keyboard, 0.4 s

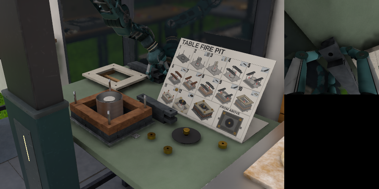R 67 582 1411, 5 99 14, -96 0 29, 43, tips 0 -26 150, 29 17 152, -25 15 151. Base. Camera 603, -1 44 90, 100 2 0

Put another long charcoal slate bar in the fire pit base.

> d11 s15 x15
